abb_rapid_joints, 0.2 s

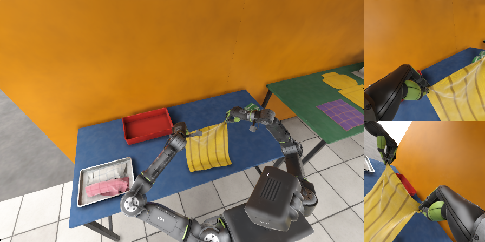R joints 74 39 -34 107 67 -77 19, 540 -124 1143, 35 27 -89, 73 51 45, 0, tips 13 46 123, 21 50 126, 3 50 127, -12 47 122, -28 49 109. L joints 110 52 -84 108 75 -61 63, 539 133 1137, 24 -36 -90, -96 8 -28, 0, tips 14 -43 124, 22 -49 125, 6 -47 125, -12 -47 122, -28 -49 109. Torso joints 354. Base. Camera -31 335 1909, 64 -20 -74, -31 -95 -2
T_ROB_R: MoveAbsJ [74.2,39.2,-34.5,107.1,66.6,-76.7,19.0], vmax, fine, tool0;
T_ROB_R: g_MoveTo 0.0;
T_ROB_R: Set_thumb [12.8,46.2,123.2];
T_ROB_R: Set_index [21.1,50.0,125.6];
T_ROB_R: Set_middle [2.6,50.4,127.5];
T_ROB_R: Set_ring [-12.2,47.3,121.9];
T_ROB_R: Set_little [-28.0,48.6,109.5];
T_ROB_L: MoveAbsJ [110.3,52.0,-83.6,108.2,75.2,-61.0,63.4], vmax, fine, tool0;
T_ROB_L: g_MoveTo 0.0;
T_ROB_L: Set_thumb [14.2,-42.5,124.3];
T_ROB_L: Set_index [21.8,-49.1,125.3];
T_ROB_L: Set_middle [5.7,-47.0,125.3];
T_ROB_L: Set_ring [-12.2,-47.0,121.6];
T_ROB_L: Set_little [-28.0,-49.5,109.0];
Set_torso [354.2];
Set_base [0.0,0.0,0.0];

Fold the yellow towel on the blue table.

T_ROB_R: MoveAbsJ [72.1,38.5,-35.6,105.2,64.1,-74.1,17.8], vmax, fine, tool0;
T_ROB_R: Set_thumb [20.0,77.1,105.3];
T_ROB_R: Set_index [18.2,29.2,115.8];
T_ROB_R: Set_middle [4.8,37.2,119.7];
T_ROB_R: Set_little [-28.0,48.5,109.5];
T_ROB_L: MoveAbsJ [109.3,50.8,-86.7,106.7,71.5,-57.7,63.3], vmax, fine, tool0;
T_ROB_L: g_MoveTo 0.4;
T_ROB_L: Set_thumb [20.1,-77.0,105.3];
T_ROB_L: Set_index [18.5,-28.9,115.7];
T_ROB_L: Set_middle [5.4,-36.5,119.8];
Set_base [0.0,0.2,0.0];
